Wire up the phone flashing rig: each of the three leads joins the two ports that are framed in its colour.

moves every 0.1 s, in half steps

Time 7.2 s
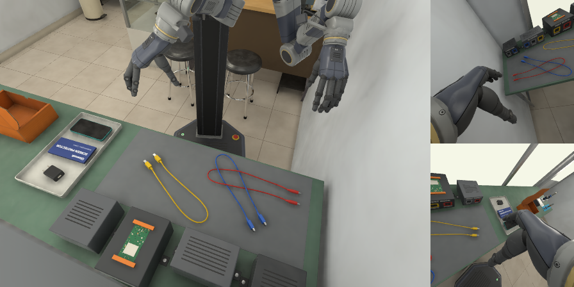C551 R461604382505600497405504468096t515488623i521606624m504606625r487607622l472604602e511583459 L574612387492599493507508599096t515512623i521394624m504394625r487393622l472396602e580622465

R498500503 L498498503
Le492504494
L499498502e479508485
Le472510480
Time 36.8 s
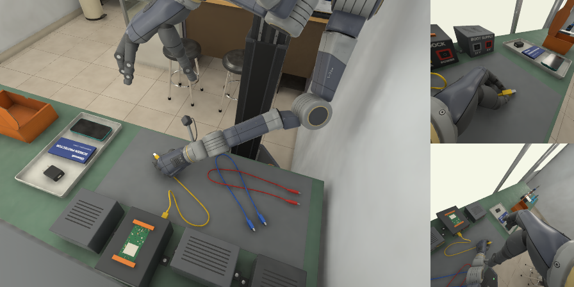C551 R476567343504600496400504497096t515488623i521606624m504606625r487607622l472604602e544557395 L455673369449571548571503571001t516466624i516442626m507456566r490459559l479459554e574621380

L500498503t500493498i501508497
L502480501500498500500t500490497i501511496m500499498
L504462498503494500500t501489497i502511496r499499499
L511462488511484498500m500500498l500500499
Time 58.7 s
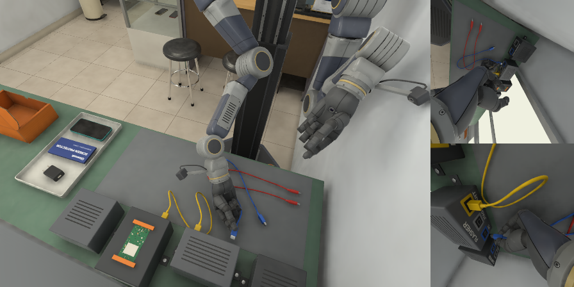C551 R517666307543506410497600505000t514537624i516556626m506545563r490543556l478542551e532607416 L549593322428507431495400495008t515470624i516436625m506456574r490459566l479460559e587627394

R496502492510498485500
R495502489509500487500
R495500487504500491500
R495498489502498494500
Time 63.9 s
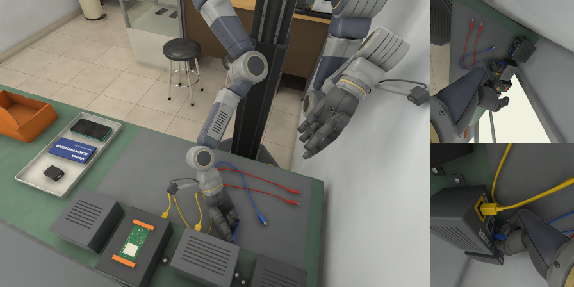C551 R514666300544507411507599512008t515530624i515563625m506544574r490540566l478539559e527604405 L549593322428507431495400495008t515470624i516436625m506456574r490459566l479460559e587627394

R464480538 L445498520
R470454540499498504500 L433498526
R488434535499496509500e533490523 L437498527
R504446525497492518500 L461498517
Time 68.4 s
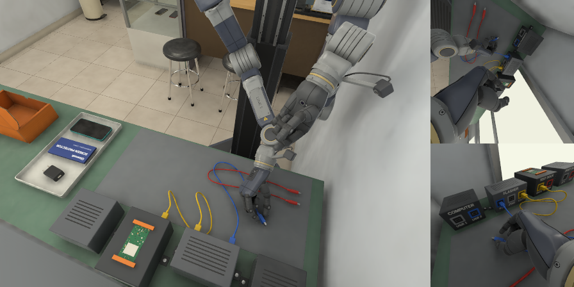C551 R538670319529571436411496455008t515530624i516563625m506544574r490540566l478539559e528617437 L535592327428507431495400495008t515470624i516436625m506456574r490459566l479460559e585627395

R499516502
R499512502
R500506503
hold
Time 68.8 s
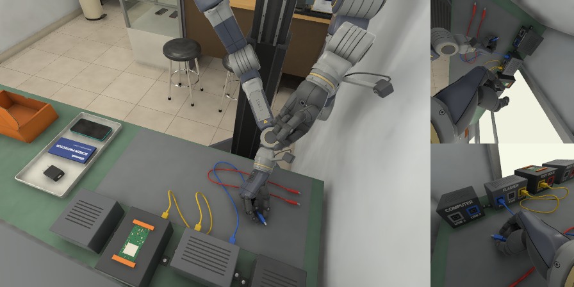C551 R539673319529571436411496455008t515530624i516563625m506544574r490540566l478539559e528618436 L535592327428507431495400495008t515470624i516436625m506456574r490459566l479460559e585627394

hold
Rt499504500i500495500
hold
Ri500495500
Rt500503500i501495500
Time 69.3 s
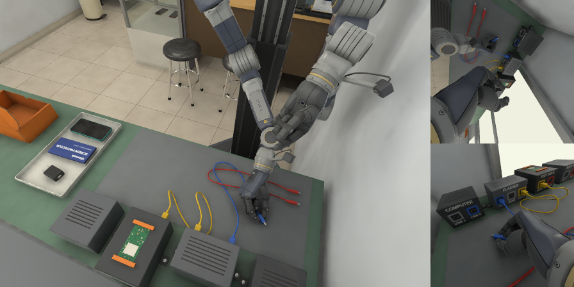C551 R539673319529571436411496455002t515534624i516558626m506544574r490540566l478539559e528618436 L535592327428507431495400495008t515470624i516436625m506456574r490459566l479460559e585627394

Rt500503500i500495500
Rt500499500
Rt501504499i501496498m500500499
R499500502t501509497i501492496m500500497r500500497l501500498
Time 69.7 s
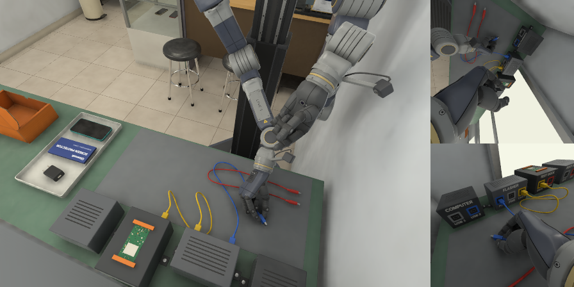C551 R539673319529571436411496455001t515534624i516555625m506544574r490540566l478539559e528618437 L535592327428507431495400495008t515470624i516436625m506456574r490459566l479460559e585627394

Rt502514496i502490496
Rm500500497r500500497l501501497
Rm500500497r500500497
Rt501510497i501489496m500500497l501500498
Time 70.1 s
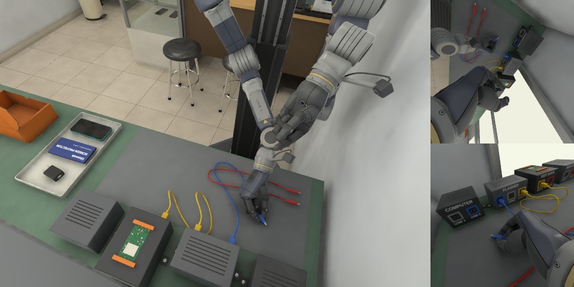C551 R538673319529571436411496455000t515536624i516556625m506544570r490540562l479540556e528618436 L535592327428507431495400495008t515470624i516436625m506456574r490459566l479460559e585627394

Rm500500497r500500497l500500498
hold
Ri502489496m500500497r500500497l500500498
hold
Rm500500497r499501498l500501498
hold
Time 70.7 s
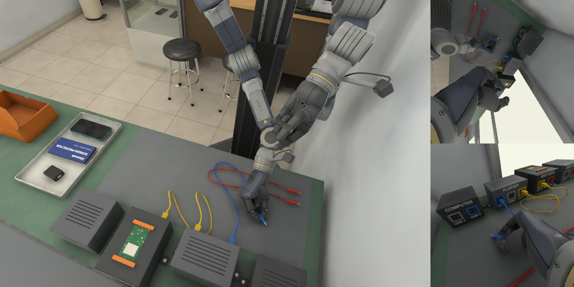C551 R538673319529571436411496455000t515536624i516556625m507544565r490541558l479540552e528618436 L535592327428507431495400495008t515470624i516436625m506456574r490459566l479460559e585627394

Rm500501497r500501499
R499488502t502516494i503484493m500501498r500501499l500501499
R499468502501500498500t502518493i503482492
R500458500502504490500t503519493i503481492r500501499
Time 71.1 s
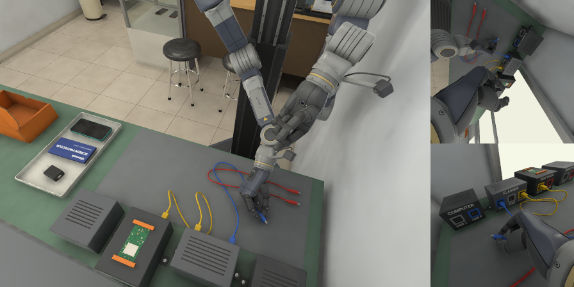C551 R538669319530571436410498455000t514536624i516555625m507545563r490542557l478542551e529617437 L535592327428507431495400495008t515470624i516436625m506456574r490459566l479460559e585627394

R501464496505510479500r500501499
R500474490508516471500
R500486490507518469500r499501499e535470481
R499492492507516469500
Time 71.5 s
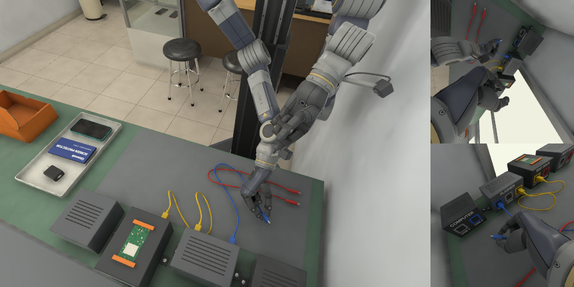C551 R539664316538567436408520467000t515536624i518555625m507545563r490543556l478542551e535612435 L535593327428507431495400495008t515470624i516436625m506456574r490459566l479460559e585627394

R499494492507516469500
R500496490507516469500
R501498491507516469500
R500498493507516469500
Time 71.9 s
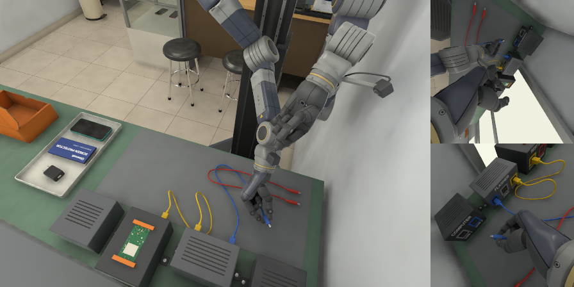C551 R540663314545561435411541478000t515536624i518555625m507545563r490543556l478542551e540607431 L535592327428507431495400495008t515470624i516436625m506456574r490459566l479460559e585627394

R500498493506516467500
R501498491506516467500
R501498491504514466500t504519493
R500500493503514468500
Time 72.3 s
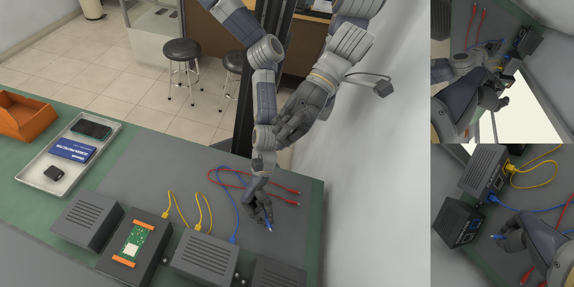C551 R540663311552551431425565491000t515536624i518555625m507545563r490543556l478542551e542603426 L535592327428507431495400495008t515470624i516436625m506456574r490459566l479460559e585627394

R500498493501516467500
R502498494501516467500
R500498493499516467500
R501500491499516467500t502519493i502481492
